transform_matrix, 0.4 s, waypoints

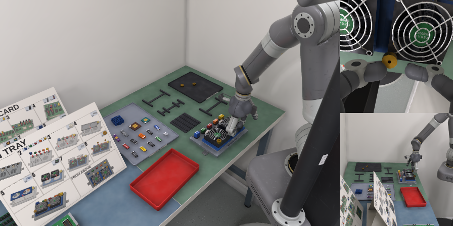R 393 77 70, 0 0 -100, 58 -82 0, 22, tips 0 -25 158, 30 117 163, 0 21 160, -30 118 163. Base. Camera -386 576 885, 75 -19 -63, -27 -96 -3
matrix: 0.815 0.579 0.002 0.393 0.579 -0.815 0.001 0.077 0.002 0.000 -1.000 0.070; gripper: 0.022; thumb: 0.000 -0.025 0.158; index: 0.030 0.117 0.163; middle: 0.000 0.021 0.160; ring: -0.030 0.118 0.163
base: 0.000 0.000 0.000

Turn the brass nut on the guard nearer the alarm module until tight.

matrix: 0.813 0.582 0.001 0.426 0.582 -0.813 0.000 0.078 0.001 0.000 -1.000 0.070; thumb: 0.000 -0.023 0.157; index: 0.030 0.124 0.158; ring: -0.030 0.125 0.157
